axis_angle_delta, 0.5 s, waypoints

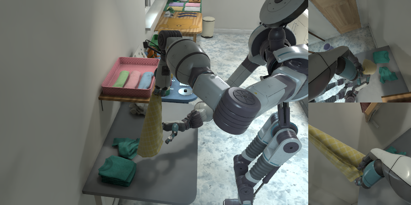R 580 217 930, 24 96 -14, 97 -24 1, 27, tips 21 35 154, 30 82 155, 6 82 154. L 608 238 1255, 24 -45 -86, 19 -85 50, 0, tips 21 -50 154, 30 -67 155, 6 -62 154. Base. Camera 456 1285 1892, 13 -82 -56, -99 -15 -1

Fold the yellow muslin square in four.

right position: 0.0 0.0 0.0; gripper: 2.7; thumb: 0.0 0.0 0.0; index: 0.0 -0.1 0.0; middle: 0.0 0.0 0.0
left position: 0.0 0.0 0.0; thumb: 0.2 -1.7 -0.6; index: -0.1 1.1 -0.4; middle: 0.0 0.4 -0.2
base: 0.0 0.0 0.0
